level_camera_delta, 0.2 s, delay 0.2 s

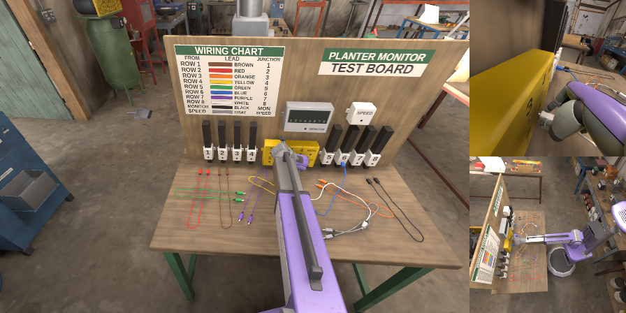R 328 770 786, 9 88 47, 99 -4 -12, 0, tips 13 39 121, 16 63 122, 7 32 69, -8 29 63, -17 31 56. Base. Camera 1692, 0 67 74, 100 0 0

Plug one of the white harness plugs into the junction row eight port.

R501501509503502515500t510529484i507465485m500500500r500500498l500500501 B500500500
